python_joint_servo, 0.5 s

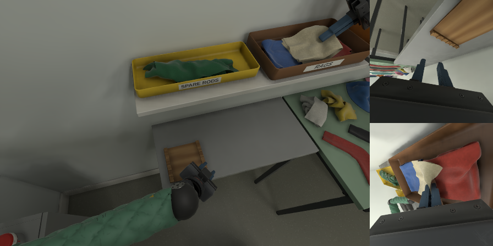R joints 95 60 -84 97 121 -73 36, 806 -292 433, 5 61 -79, 2 -79 -61, 3. L joints 68 60 -97 136 29 -43 -147, 585 106 124, 49 -54 -69, 84 51 20, 30. Torso joints 703. Base. Camera 417 211 748, 52 -9 -85, -21 -98 -3
right.servo_j([1.650, 1.043, -1.468, 1.696, 2.118, -1.281, 0.620])
right.gripper.move(0.003)
left.servo_j([1.182, 1.046, -1.695, 2.371, 0.507, -0.755, -2.568])
left.gripper.move(0.030)
torso.move(0.703)
base.move(0.000, 0.000, 0.000)

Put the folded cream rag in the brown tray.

right.servo_j([1.647, 1.043, -1.467, 1.696, 2.116, -1.280, 0.620])
right.gripper.move(0.001)
